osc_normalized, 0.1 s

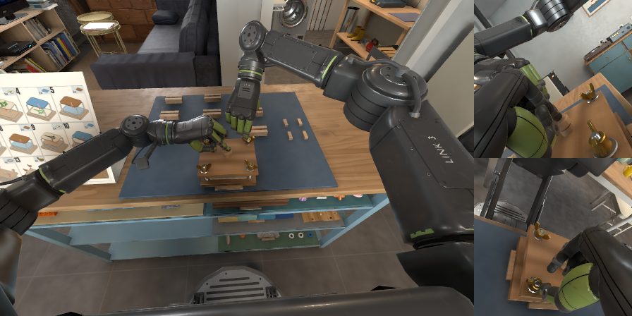R 477 -59 119, -1 1 -100, -94 34 2, 7, tips 15 31 124, 16 62 125, 7 44 74, -10 40 66, -21 39 60. L 438 5 101, 0 -72 -70, 1 70 -72, 0, tips 21 -44 81, 17 -51 125, 7 -44 74, -10 -41 66, -22 -39 59. Base. Head -4 51. Camera 97 -4 479, 63 -4 -78, -7 -100 0

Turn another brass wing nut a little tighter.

[0.010, 0.003, -0.003, 0.000, -0.001, 0.024, 0.85, 0.000, 0.000, 0.000, 0.000, 0.000, 0.000, 0.000, 0.000, 0.000, 0.000, 0.000, 0.000, 0.000, 0.000, 0.000, 0.000, 0.000, 0.000, 0.000, 0.000, 0.000, 1.00, 0.000, 0.000, 0.000, 0.000, 0.000, 0.000, 0.000, 0.000, 0.000, 0.000, 0.000, 0.000, 0.000, 0.000, 0.000, 0.000, 0.000, 0.000, 0.000, 0.000]
